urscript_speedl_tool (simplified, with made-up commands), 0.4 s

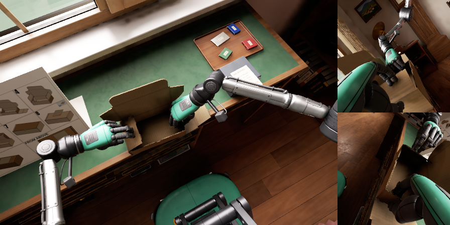R 22 671 214, 2 100 -10, -95 -1 -32, 0, tips 17 45 121, 22 56 122, 8 57 119, -9 35 73, -28 58 109. L -179 619 148, 53 82 22, -76 57 -32, 42, tips 15 -18 124, 24 -77 125, 7 -75 125, -10 -40 66, -22 -39 59. Base. Camera 1476, -4 93 36, 100 5 0

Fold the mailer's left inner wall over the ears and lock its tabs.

right: speedl(in_tool([0.000, 0.000, 0.000, 0.00, 0.00, 0.00]), a=5)
right: rq_move(254)
right: set_thumb([0.000, 0.000, 0.000])
right: set_index([0.000, 0.000, 0.000])
right: set_middle([0.000, 0.000, 0.000])
right: set_ring([0.000, 0.000, 0.000])
right: set_little([0.000, 0.000, 0.000])
left: speedl(in_tool([0.003, 0.005, 0.036, -0.30, 0.01, -0.01]), a=5)
left: rq_move(143)
left: set_thumb([0.000, 0.000, 0.000])
left: set_index([0.000, 0.002, 0.000])
left: set_middle([0.000, 0.000, 0.000])
left: set_ring([0.000, 0.000, 0.000])
left: set_little([0.000, 0.000, 0.000])
set_base([0.000, 0.000, 0.000])
